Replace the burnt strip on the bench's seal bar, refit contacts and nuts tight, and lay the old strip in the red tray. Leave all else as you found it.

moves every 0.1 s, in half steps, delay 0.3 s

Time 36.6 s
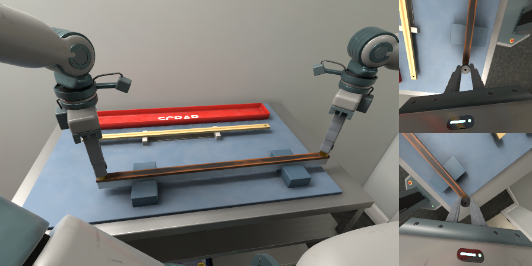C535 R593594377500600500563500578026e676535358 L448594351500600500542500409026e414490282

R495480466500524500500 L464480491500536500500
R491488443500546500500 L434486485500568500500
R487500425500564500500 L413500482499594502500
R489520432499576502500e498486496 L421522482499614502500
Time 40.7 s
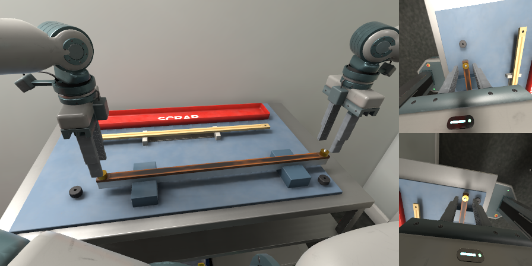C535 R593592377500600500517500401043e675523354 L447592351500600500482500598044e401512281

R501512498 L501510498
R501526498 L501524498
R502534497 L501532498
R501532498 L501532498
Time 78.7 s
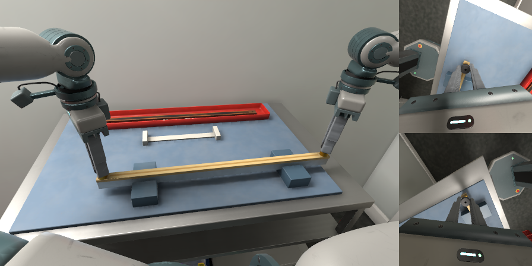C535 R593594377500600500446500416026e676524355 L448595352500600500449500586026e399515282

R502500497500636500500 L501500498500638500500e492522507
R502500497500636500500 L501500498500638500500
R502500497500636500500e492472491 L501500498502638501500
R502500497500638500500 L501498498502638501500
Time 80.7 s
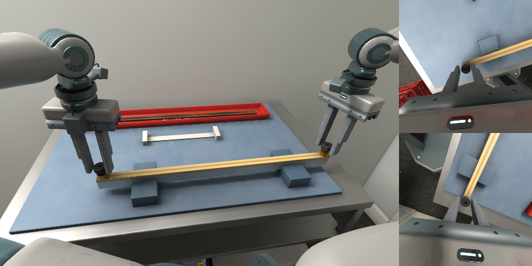C535 R593595377500600500450500587034e673511351 L447595352500600500600500506034e396524283

R502498497500362500500 L501498498500362500500
R501500498500364500500 L501498498500362500500e506484502
R501500498500362500500 L501498498500362500500
R501500498500362500500e500526510 L501498498500364500500
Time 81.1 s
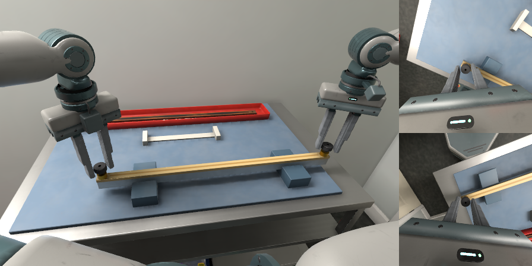C535 R594595377500600500402500521034e674516352 L448595352500600500563500578034e397521283

R501498498500362500500 L501498498500364500500
R501498498500364500500 L501498498500364500500
R501498498500364500500e501524508 L502498497500362500500e510478503
R501500498500364500500 L502496497500362500500
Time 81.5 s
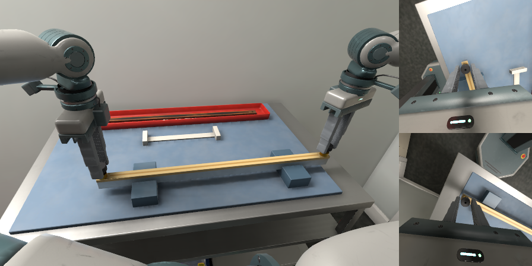C535 R593595377500600500419500442034e675522354 L447595352500600500484500599034e398518282

R501500498502362501500 L502498497500362500500
R501498498502362501500e502524507 L501498498500362500500
R502498497500362500500 L501498498500362500500e513470502
R502498497500364500500 L501496498500364500500
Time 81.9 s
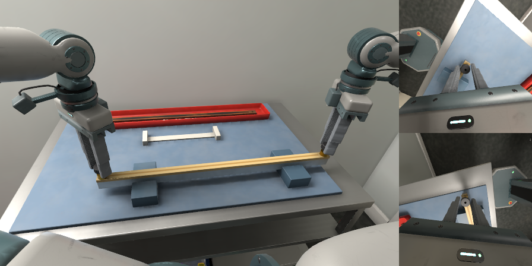C535 R593595377500600500478500402034e676526355 L448595352500600500422500563034e400514282

R501500498500364500500 L501498498500364500500
R501500498500362500500e500524507 L501498498500364500500
R503500500500362500500 L501498498500362500500
R501498498502362501500 L501498498500362500500
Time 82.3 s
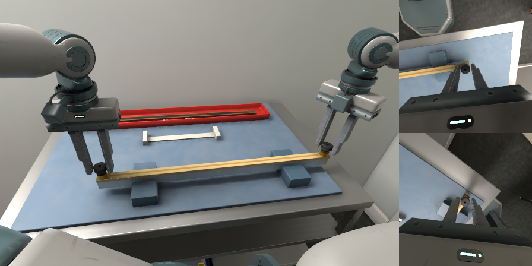C535 R593594377500600500566500425034e676530356 L447595352500600500403500474034e402509282

R501498498502364501500e500522507 L501496498500362500500e526458505
R501498498500364500500 L502498497500364500500
R501500498500362500500e498518506 L501498498500364500500
R501498498500370500500 L501498498500370500500
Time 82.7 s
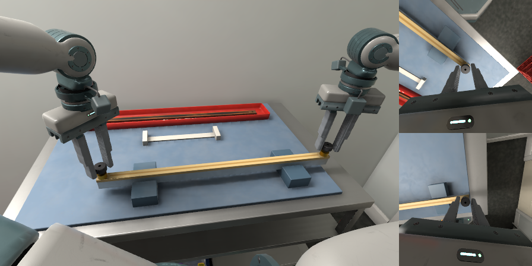C535 R593595377500600500600500499034e676534358 L447595352500600500454500411034e406501282

R501500498500408500500 L501498498502408501500
R501498498500454500465 L502496497502454501465
hold
R501498498500508500500 L500498497501508498500
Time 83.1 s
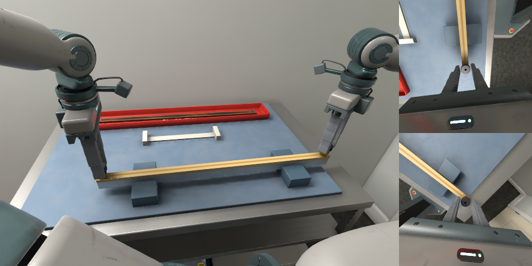C535 R593595377500600500570500571034e676537358 L447595352500600499533499405034e412493282

R501498498500550500500 L500498497500550500500
R501498498500594500500e500486497 L500498497500594500500
R501498498500624500500 L500498497500624500500
R501498498500634500500 L500498497500634500500
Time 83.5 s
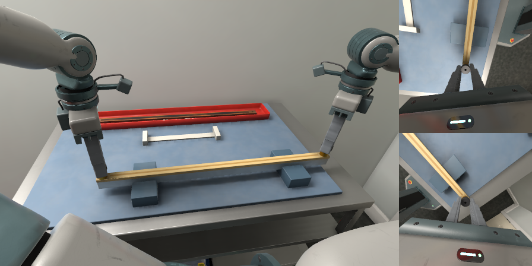C535 R593595377500600500564500577026e676538359 L448595352500600500540500408026e414491282

R501498498500636500500e502478494 L501498498500636500500
R501498498500638500500 L501498498500636500500
R501498498500638500500 L501498498500636500500
R501498498500638500500e499476494 L501498498500638500500
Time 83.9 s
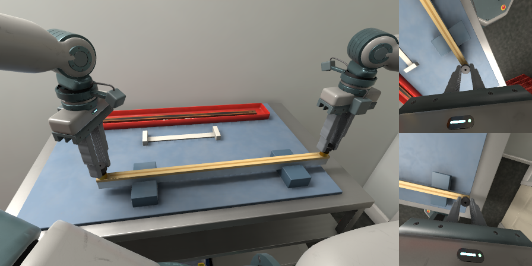C535 R593595377500600500599500515026e676536358 L448595352500600500469500405026e408498282

R501498498500636500500 L501498498500638500500
R501498498500636500500 L500498497500638500500e482538507
R502498497498638499500 L501498498500636500500
R502498497498638499500e496476495 L501496498500636500500
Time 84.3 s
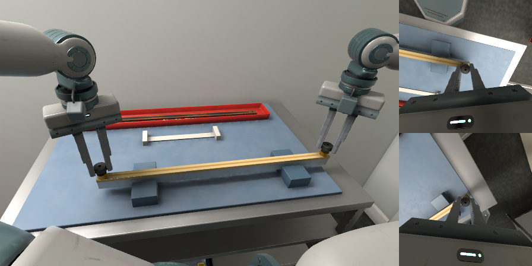C535 R593595377499600500577501437026e676532357 L448595352500600500409500459026e404506282

R502498497500638500500 L501496498500638500500
R502498497500638500500 L501496498500638500500
R502498497500638500500e494476495 L501496498500638500500
R502498497499636502500 L501496498500636500500
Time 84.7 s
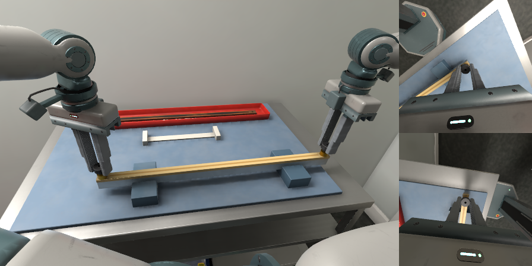C535 R593595377500600500505500400026e676528356 L448595352500600500408500540026e401512282

R502498497499636502500e495472494 L501496498500638500500e492524507
R502498497499638502500 L501496498500638500500
R502498497499638502500 L501496498500638500500
R502498497499638502500e493474492 L501496498502636501500
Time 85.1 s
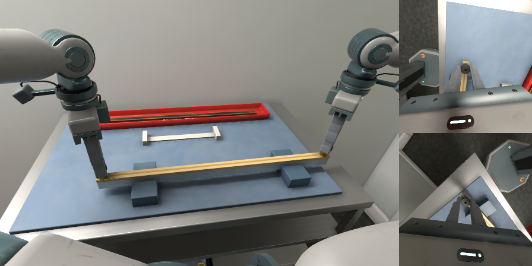C535 R593595377500600501430500429026e675524354 L448595352500600500468500595026e399516282

R502498497499638502500 L501496498502636501500
R502496497500638500500 L501496498500638500500
R502496497500638500500e492472491 L501496498500638500500e494518508
R502496497500636500500 L501496498502638501500
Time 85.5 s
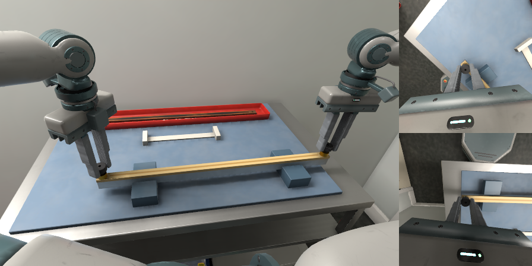C535 R593595377500600500400500505026e675519353 L448595352500600500549500587026e398520283

R502496497500636500500e491466488 L500496497500638500500
R502496497500630500500 L500496497500630500500
R502496497500592500500 L500496497500590500500
L500496497500546500500
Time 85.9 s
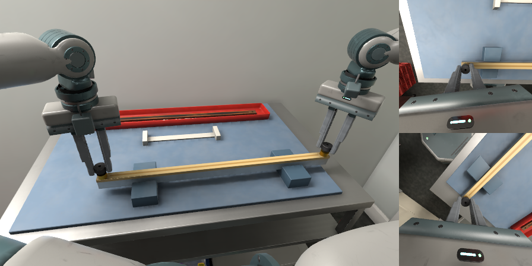C535 R593595377500600500437500577026e673514351 L448595352500600500598500522026e397523283

hold
hold
R501496498500500500500
hold
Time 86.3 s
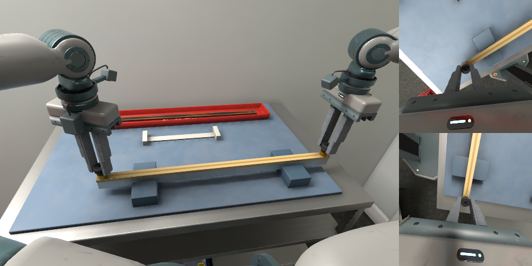C535 R593595377500600500482500598026e672509350 L448595352500600500596500472026e396524284

R501496498500500500510 L500496497500500500510
R501496498500498500509 L500496497500498500508
R502496497500488500500 L500496497500488500500
R502498497500450500500 L502498497500450500500
R501500498500408500500e506522509 L504498498500408500500
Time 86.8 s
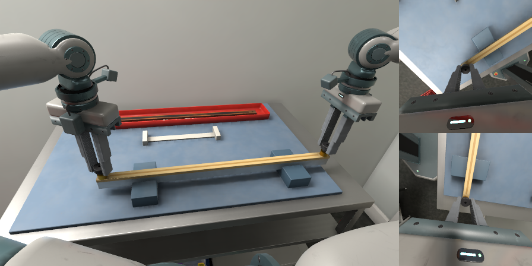C535 R593595377500600500483500598036e672509350 L447595352500600500596500471036e396525284

R501500498500378500500 L504498498500378500500e503490502
R503500500500366500500 L501498498500366500500
R501500498500364500500 L501498498500362500500
R501498498500362500500e507532510 L501498498502362501500
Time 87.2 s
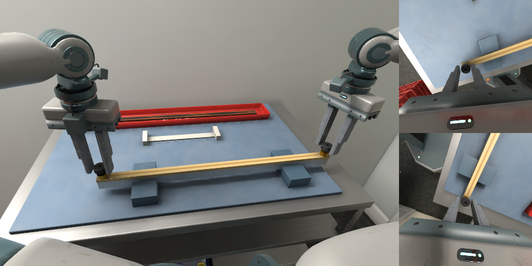C535 R593595377500600500450500586035e673511351 L447595352500600500600500506034e397523283

R501498498500362500500 L502496497502362501500
R502498497500362500500 L502498497500364500500e506484502
R501498498500364500500 L501496498500364500500
R501500498500364500500e503526510 L501498498500362500500
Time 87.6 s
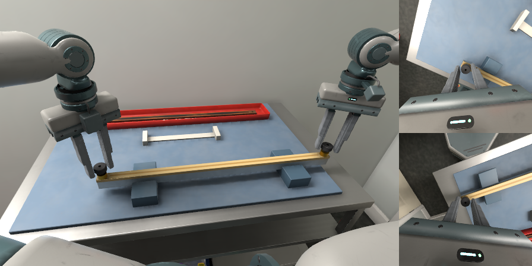C535 R593595377500600500402500521035e674517352 L447595352500600500563500578034e397521283

R501500498500362500500 L501498498500362500500
R502498497500362500500 L502498497500362500500e509482504
R501498498500362500500 L501498498500362500500
R501498498500364500500e501524508 L501498498500364500500
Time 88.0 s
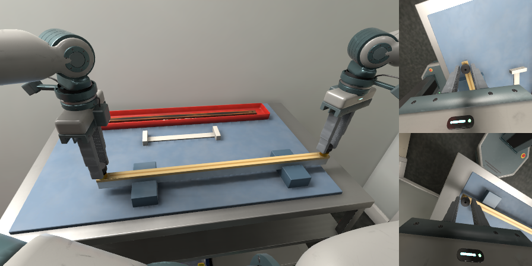C535 R593595377500600500419500442035e675522354 L447595352500600500484500599034e398518282

R503500500500364500500 L501498498500364500500
R503498500502364501500e501522506 L502496497500364500500
R501498498502362501500 L502496497500362500500
R502498497500362500500 L501498498500362500500
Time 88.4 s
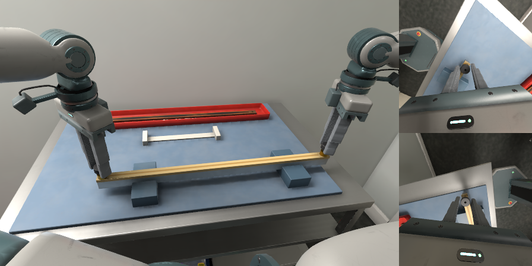C535 R593595377500600500489500401035e676526355 L447595352500600500416500555034e400515282

R502498497500362500500e500522507 L501498498500362500500e515468504
R501500498500362500500 L501498498500362500500
R501500498500362500500 L501498498500362500500
R501500498500364500500e497522508 L501498498500364500500
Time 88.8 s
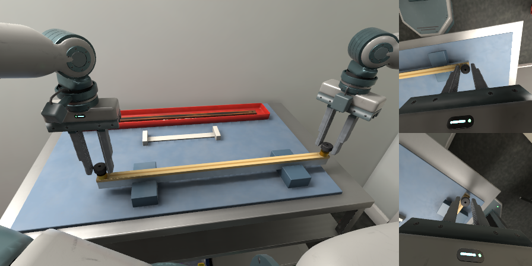C535 R593595377500600500566500425035e676531356 L447595351500600500403500474034e402509282

R501498498500364500500 L501496498500364500500
R501498498502364501500 L501496498502364501500
R501498498502362501500e499520504 L501498498502362501500
R502498497500370500500 L502498497502370501500
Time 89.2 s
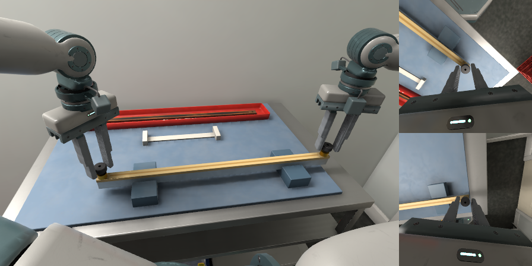C535 R594595377500600500600500499035e676534358 L447595352500600500454499411034e406502282

R501500498500408500500 L502498497501408498500
R501500498500454500465 L501496498501454498466
hold
R501498498500508500500 L500498497500508500500
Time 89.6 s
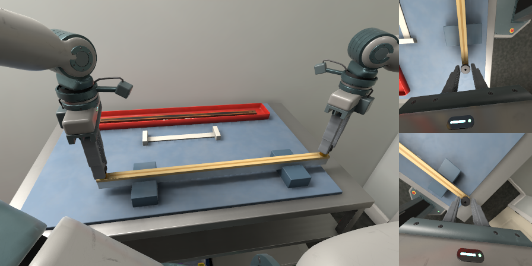C535 R594595377500600500570500571035e676538358 L448595351499600500532500405034e412493282

R501498498500550500500 L500498497500550500500
R501498498500594500500e500484497 L500498497500594500500
R501498498500624500500 L500498497500624500500e463554502
R501498498500634500500 L500498497500634500500
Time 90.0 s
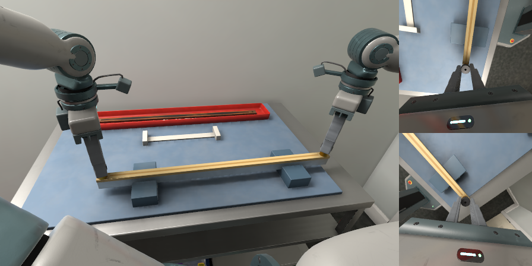C535 R594595377500600500562500578026e676539359 L448595352500600500542500409026e413491282

R501498498500636500500e498478496 L500498497500636500500
R501498498500638500500 L501498498500636500500
R501498498500638500500 L501498498500638500500
R503498500500638500500e499478494 L501498498502638501500
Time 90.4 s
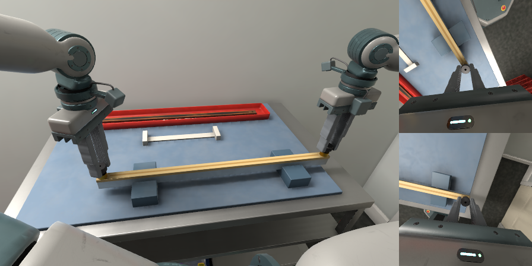C535 R593595377500600500599500515026e676536358 L448595352500600500469500405026e408499281

R503498500500638500500 L501498498502638501500
R503498500500638500500 L500498497502638501500e485536506
R503498500500638500500 L501498498502638501500
R504498498500636500500e498474493 L501498498502636501500
